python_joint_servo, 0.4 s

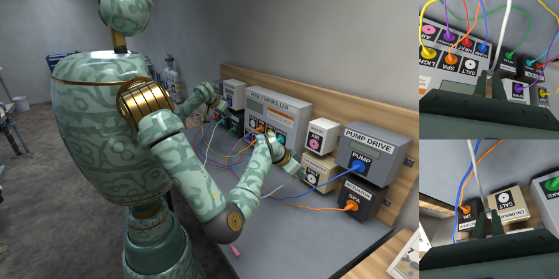R joints 18 39 -24 113 36 -88 72, 518 -313 151, 68 -14 -72, 20 98 0, 12. L joints 26 8 -33 120 33 -130 85, 496 148 231, 68 17 -71, -22 98 3, 12. Torso joints 403. Base. Camera -37 -734 655, 38 79 -48, 89 -46 -6
right.servo_j([0.308, 0.675, -0.426, 1.980, 0.636, -1.534, 1.251])
right.gripper.move(0.012)
left.servo_j([0.459, 0.137, -0.568, 2.101, 0.572, -2.262, 1.485])
left.gripper.move(0.012)
torso.move(0.403)
base.move(0.000, 0.000, 0.000)

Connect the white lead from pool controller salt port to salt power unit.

right.servo_j([0.411, 0.668, -0.552, 1.659, 0.616, -1.107, 0.932])
right.gripper.move(0.000)
left.servo_j([0.593, 0.282, -0.677, 1.842, 0.589, -1.801, 1.295])
left.gripper.move(0.000)
